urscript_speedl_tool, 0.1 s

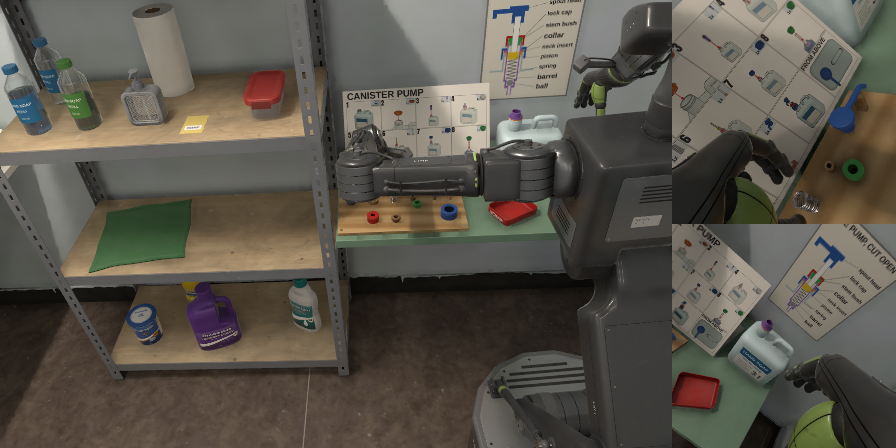R 513 663 1095, 0 100 0, -4 0 100, 96, tips 15 -12 123, 21 106 124, 4 106 125, -13 107 122, -28 104 102. L 82 929 1259, 0 100 0, -53 0 -85, 38, tips 15 -20 124, 24 -73 125, 7 -74 125, -10 -40 66, -22 -39 60. Base. Camera 1742, -6 65 76, 100 9 0

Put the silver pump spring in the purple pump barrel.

speedl(in_tool([0.000, 0.000, 0.000, 0.00, 0.00, 0.00]), a=5) # right
rq_move(0) # right
set_thumb([0.000, 0.000, 0.000]) # right
set_index([0.000, 0.000, 0.000]) # right
set_middle([0.000, 0.000, 0.000]) # right
set_ring([0.000, 0.000, 0.000]) # right
set_little([0.000, 0.000, 0.000]) # right
speedl(in_tool([0.002, 0.000, 0.091, 0.00, 0.00, 0.00]), a=5) # left
rq_move(211) # left
set_thumb([0.000, -0.060, 0.000]) # left
set_index([0.000, 0.060, 0.000]) # left
set_middle([0.000, 0.060, 0.000]) # left
set_ring([0.000, 0.000, 0.000]) # left
set_little([0.000, 0.000, 0.000]) # left
set_base([0.000, 0.000, 0.00])
